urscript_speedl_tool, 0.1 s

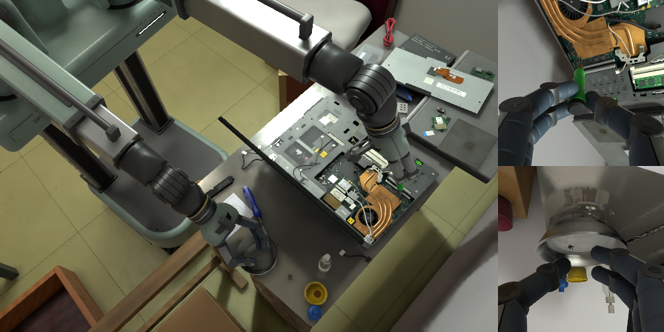R -60 792 220, 61 71 -36, 50 1 87, 20, tips 0 -19 146, 12 18 147, -12 18 147. L 242 693 358, 39 91 -12, -25 23 94, 6, tips 0 11 145, 12 -11 146, -12 -13 146. Camera 828, -8 87 48, 100 10 0

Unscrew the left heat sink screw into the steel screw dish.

speedl(in_tool([0.000, 0.000, 0.000, 0.00, 0.00, 0.00]), a=5) # right
rq_move(215) # right
set_thumb([0.000, 0.000, 0.000]) # right
set_index([0.000, 0.000, 0.000]) # right
set_middle([0.000, 0.000, 0.000]) # right
speedl(in_tool([0.004, 0.001, 0.000, 0.00, 0.00, 0.00]), a=5) # left
rq_move(255) # left
set_thumb([0.000, 0.000, 0.000]) # left
set_index([0.000, 0.000, 0.000]) # left
set_middle([0.000, 0.000, 0.000]) # left
